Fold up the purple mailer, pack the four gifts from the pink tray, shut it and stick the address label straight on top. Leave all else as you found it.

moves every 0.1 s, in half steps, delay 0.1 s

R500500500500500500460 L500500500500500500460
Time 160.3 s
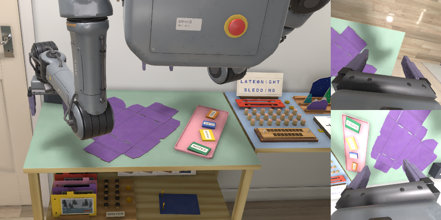C530 R506650589500600500401500488094e556611515 L417673529500600500401500487094e466626453

R508502497500500500460 L506500499500500500460
R519506493500500500460 L518502496500500500460
R540516484502502499500 L539506490
R562524475503502501500 L559508484500502500460
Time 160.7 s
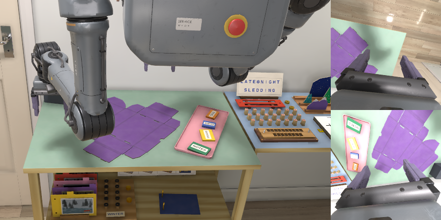C530 R509651588500600500401500488087e558612514 L420673529500600500401500487080e466626452

R580530469503502501460 L574510479500504500460
R586530467503502501460 L582512479500504500460
R586530467503502501460 L582510479500502500460
R586532467504502500463 L582510479500502500471
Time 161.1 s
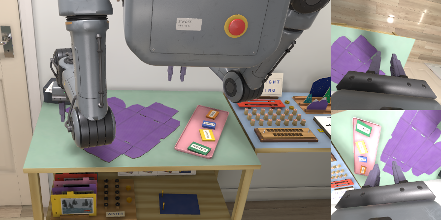C530 R526658581499600503401500489029e568620503 L437675524500600500401499490022e468624441

R587532466503504498500 L582512479
R587532466502504499500 L582512479501502497500
R586532467503502501500 L582510479501504497500
R587532466503502501500 L582510479
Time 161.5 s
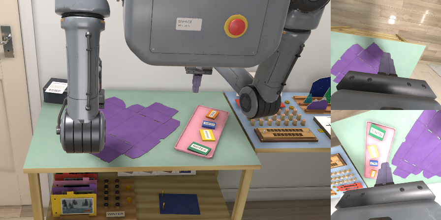C530 R546665574499600505400500492000e578625490 L455677520500600500400500491000e465621431

R586530467504504500500 L582510479500502500500
R587530469 L582510479500504500500
R587532466503502501500 L582510479
R586532467503502501500 L581510482
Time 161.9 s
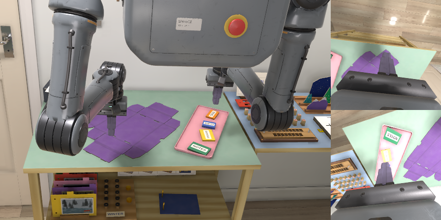C530 R568673565499600508400499494000e584626472 L475680515499600500400499494000e452619428

R586532467503502498500 L582510479499502498500
R587530469504504500500 L583510481499504498500
R586528467 L580510481
R580528469502502499500 L574510482502502499500
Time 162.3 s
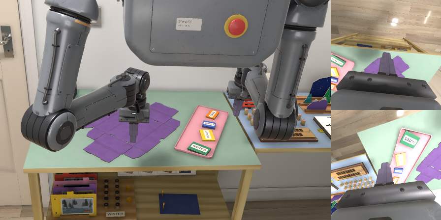C530 R587679558499599511400499496000e581625462 L493682510500600500400500496000e444620435

R563524477503502498500 L560508486502502499500
R542516483 L541504491
R522508491 L523502495499502498500
hold
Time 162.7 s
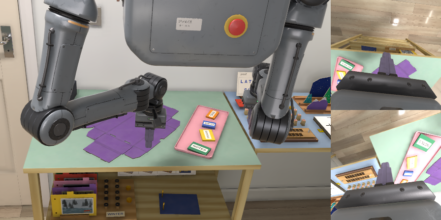C530 R597683554500599512400500497000e578624459 L503684508500600500400500497000e443622440

hold
hold
R500500500
B503502501
B510507502
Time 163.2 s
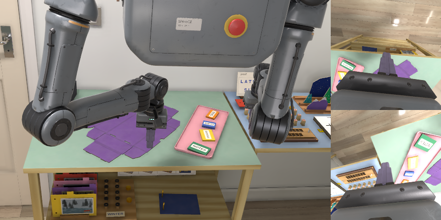C530 R597683554500599512400500497000e578624460 L503684508500600500400500497000e443622440

B519514504
B528521507
B535528509
B542533510
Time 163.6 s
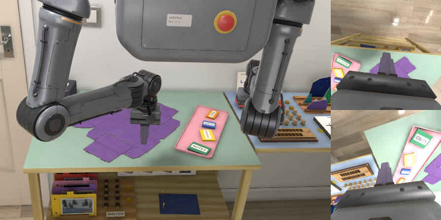C530 R590683562500599512400500495000e572624467 L496684514500600500400500496000e437622446

B547536511
B550538512
B550538512
B549538512
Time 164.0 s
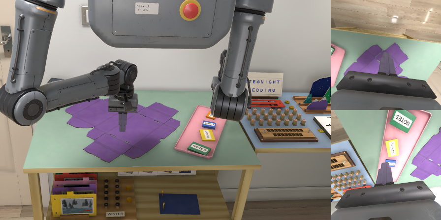C530 R568683582499599512400500492000e553624486 L476684531500600500400500493000e419622461

B547536511
B543533510
B538528509
B530523508
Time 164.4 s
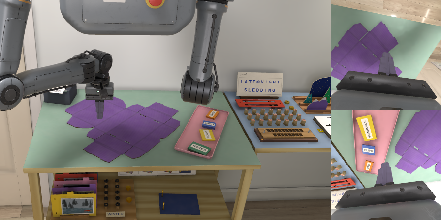C530 R542683604499599512401500488000e530624510 L452684550500600500401500489000e397622479

L503500498 B522517506
B513510503
hold
hold
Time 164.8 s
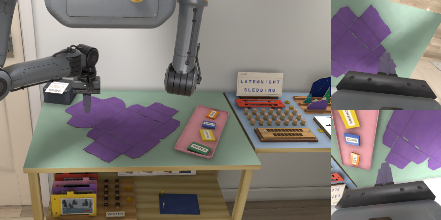C530 R532683612499599512401500487000e523624516 L443683557500600500401500487000e391622483

hold
hold
hold
hold
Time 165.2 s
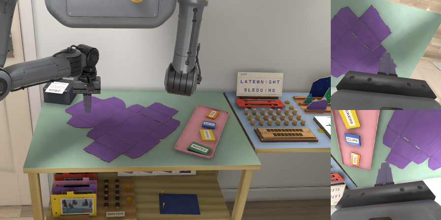C530 R533683612499599512401500487000e524624515 L444684556500600500401500487000e391622483

R500512500 L500512500
R501528502 L498528501
R501550502 L497550502
R501570502 L496570500
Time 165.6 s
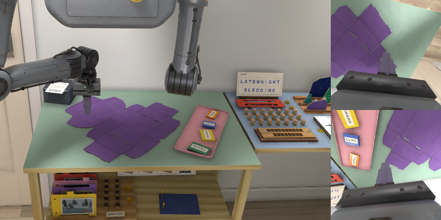C530 R533688612499599512401500487000e525625516 L444688557500600500401500487000e393622483

R502584503 L494584501
R502588503 L495588503
R502580503 L495580503
R501568502 L497570502
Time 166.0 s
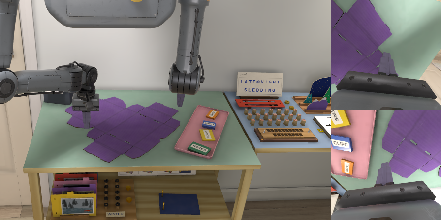C530 R533706613499599512401500487000e527625521 L443706557500600500401500487000e397623485

R498552501 L499554503
R497538499 L502538503
R497526499 L501526502
R497518499 L502516499
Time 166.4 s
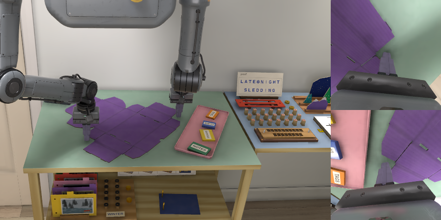C530 R533716613499599512401500487000e528626524 L442717558500600500401500487000e400624487

L502508499
R500504500
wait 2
R497504488497500499500 L500502496
R496502474494500499500 L495502489
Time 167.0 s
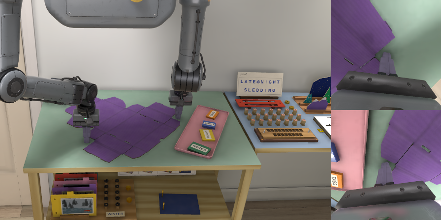C530 R533718613499599512401500487000e529626524 L442718557500600500401500487000e400624488

R492502453490500499500 L486500478
R488502439486500500500 L474500467
R484502430486500500500 L466500465
R483502421490500499500 L460500463
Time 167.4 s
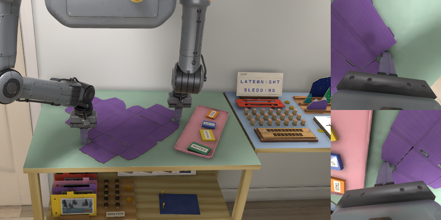C530 R532718605500600505401500487000e529625520 L440718554500600500401500488000e398623484

R484502418494500499500 L462500462
R484500422 L464500466
R483500428 L465500475
R484502430 L465502477
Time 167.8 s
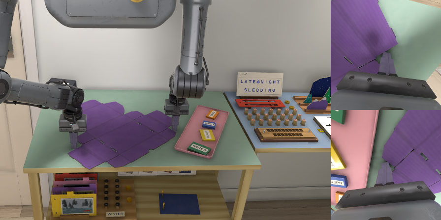C530 R528718585501600500401501487000e529621503 L430718545500600500401500487000e393619474

R485500434 L468502480
R484500437 L470502483
R483500440 L469502489
R484502444 L469502491
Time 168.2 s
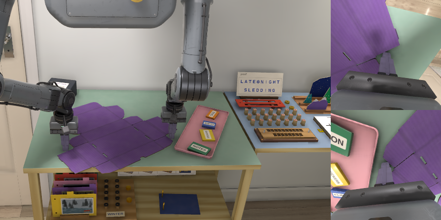C530 R524718571501600500401501487000e530616492 L424718541501600500401501487000e391617470

R484502449 L471502495
R483500450 L471502499
R485500453 L473502503
R483500458 L475502506
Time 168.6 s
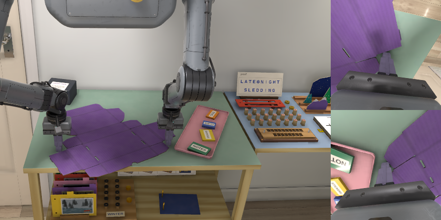C530 R521718559501600500401501487000e531612484 L418718540501600500401501488000e390616468

R484500463 L477502512
R483500466 L478502518
R484500470 L477502524
R482500476 L479502527
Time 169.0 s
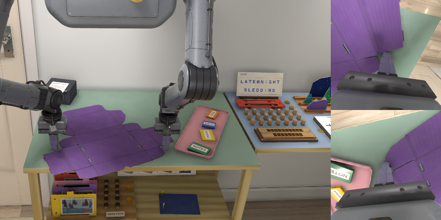C530 R518718551501600500401501487000e532608480 L414718542501600499401501488000e391617469

R486500478 L484502531
R486500478 L489502531
R486500485 L488502538
R484500489 L489502542
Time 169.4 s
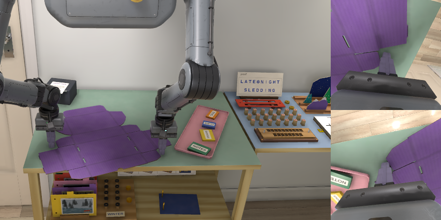C530 R515718546501600500401501487000e532607478 L411718547500600499401500488000e392618472

R485500491 L493502542
R486500492 L494502544
R485500498 L496502550
R487500501 L498502549
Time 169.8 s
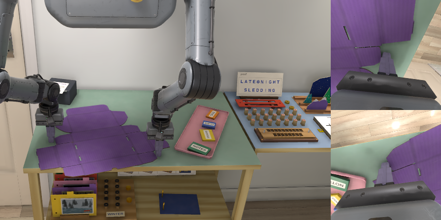C530 R511718543501600500401501487000e532606477 L409718557500600500401500487000e395621480

R486500504 L499502548
R488500507 L500502538
R492500503 L502502525
R497500502 L502500515
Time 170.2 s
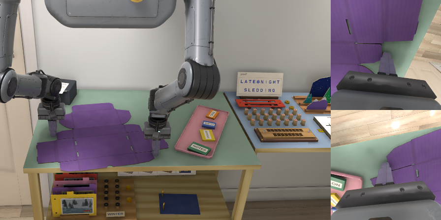C530 R509718544501600500401501487000e531607478 L409718565500600500401500487000e396623486

R499494503 L499494510
R499484503 L497486507
R501472502 L495472503
R502462511500500500536 L496462505500500500536
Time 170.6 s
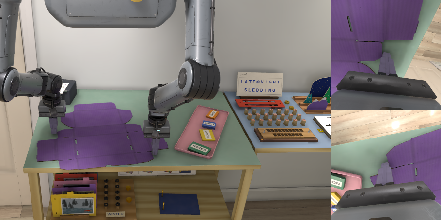C530 R509716544500600500401500487000e532606477 L408716567500600500401500488000e397623486

R492462533 L499462513500498500500
R481466557500498500500 L502466518
R473472574500496500500 L505470523500496500500
R471474582500496500500 L506474525500496500500
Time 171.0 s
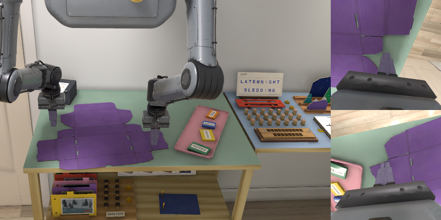C530 R506708553500600500401500486015e535610482 L408708570500600500401500486006e400624486

R468476584500496500500 L508474524500496500500
R468476584500496500500 L508474524500496500500
R468474584500496500500 L508474524500496500500
R469474586500496500500 L509474525500496500500
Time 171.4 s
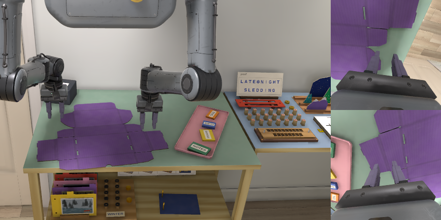C530 R499702572500600500402500483036e536619499 L410702576500600500401500483036e403625490

R468474584498496501500 L508474524500496500500
R469474583498496501500 L507476522500496500500
R472476579500496500500 L507476522500496500500
R472478572500496500500 L507478522
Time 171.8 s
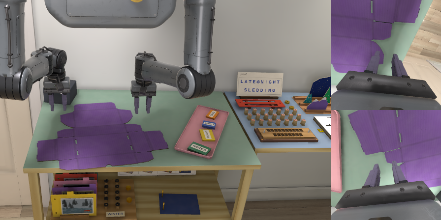C530 R492696590500600500402500480036e533624516 L412697581500600500402500480036e405625493

R478484552 L505484516500498500500
R487490532500498500500 L503490508
R496498512
hold
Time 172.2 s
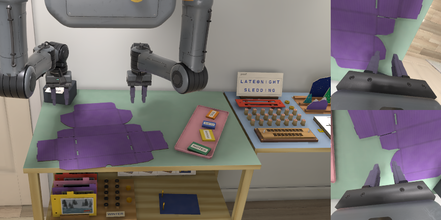C530 R488693600500600500403500478036e530626524 L412693584500600500402500479036e406626495

L500500500
hold
hold
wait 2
Re508500495
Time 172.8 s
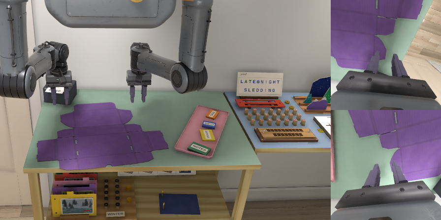C530 R488694600500600500403500478036e530626524 L412693584500600500402500479036e406626495

hold
R500504504 L502504503499498498500
R490512511499500503500 L499512510501498497500
R482524523500498507500e467500507 L499526522501498494500
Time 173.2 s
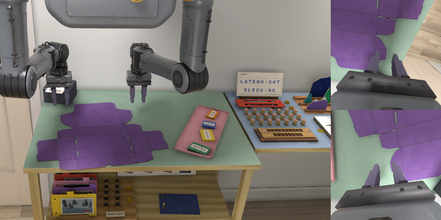C530 R488694601500600500403500478036e531626523 L413694584501600500402501478036e406626495

R472540534497496511500e448500519 L500542531501496490500
R465552546497494514500 L502552541504494488500
R461558551497494514500 L500558545504494488500
R471560540498496508500 L496560535502496492500
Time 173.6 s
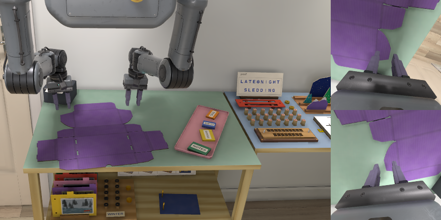C530 R481704609492600497404491474036e520626528 L413704592509600502404509475036e409626503

R489558524502498499500 L494558520500498500500
R501548509 L493550504499500506500
R504534502502500496500 L494534499500500504500
R503522501 L498522501
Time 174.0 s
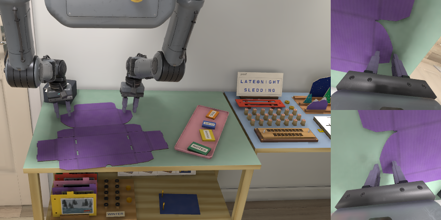C530 R479716614492600497404491473036e514625538 L411717595509600502404509474036e406626512

R500516500 L500516500e491498508
R499512498 L502510499e492500505
L500508500
hold
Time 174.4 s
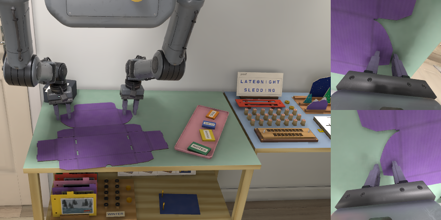C530 R479718614493600498404493473036e514624539 L411718596508600502404508473036e405625513

hold
hold
Le493500504
Le484498505
Le481498507
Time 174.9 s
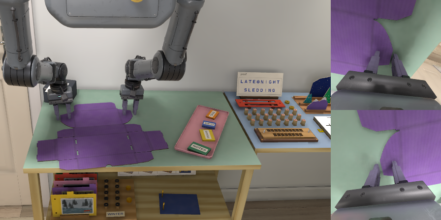C530 R479718614493600498404493473036e514625539 L411718596507600502404508473036e403625513

Re509502506
Re521502511
Re527502514 L502508499
Re528502518
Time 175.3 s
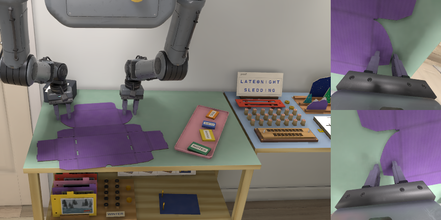C530 R479718614493600498404493473036e518625541 L411718596508600502404508473036e401625514

Re528500522
Re527500523
R493506497 L506506501
R488502496 L513502501
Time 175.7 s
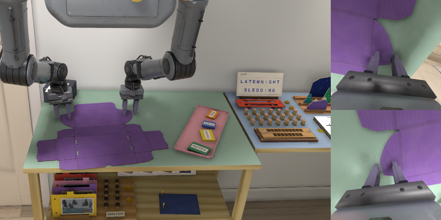C530 R479718614494600498404493474036e523625544 L411718596507600502404508473036e401625514

R481500493 L518502503
R481500493 L518500503
R485496495501498494500 L518498503499500506500
R482490495504498483500 L518492503495500515500
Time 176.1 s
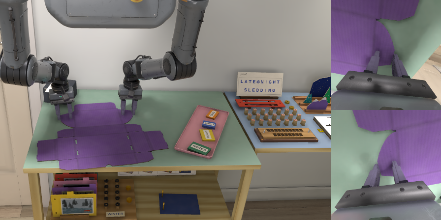C530 R477718614494600498404494474037e524625545 L413718596506600502404506473037e401625514

R482486495505498485500 L519486504495502515500
R480482494502498492500 L520482506498502508500
R474476493499498506500 L526474507501502494500
R470468493495498522500 L531468509506502480500
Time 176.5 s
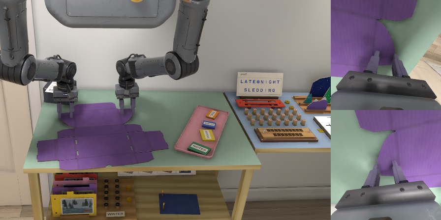C530 R477715613506600501404506473037e525625546 L413715596494600498404494473037e400625515

R466468491493498530500 L536468508510502470500
R465472489491498531500 L537470510510502468500
R468480490493498526500 L534480509508502471500
R476490492496500519500 L526492507506500480500
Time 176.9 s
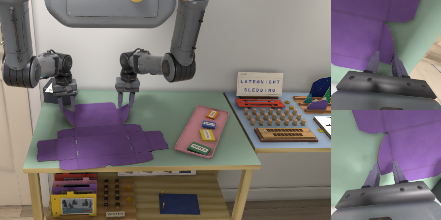C530 R473707612489599496404488473037e519625539 L417707597512599503404512473037e408626511

R493506497e493500497 L508506502504500491500
R515520502501498502500e511502510 L488520496502500499500
R528530506 L476528492500502500500
R530530507500500500500 L471530492
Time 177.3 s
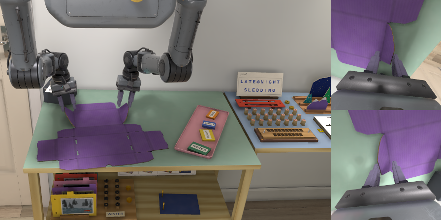C530 R474708613486599496405485473036e521626539 L416709597515599504405515473036e408626511

R523530507498500504500 L480530494501500494500
R509530504497500511500 L492530498504500491500
R492518498495500518500 L509518504505500482500
R479500492493500523500e477496505 L520498506507500477500
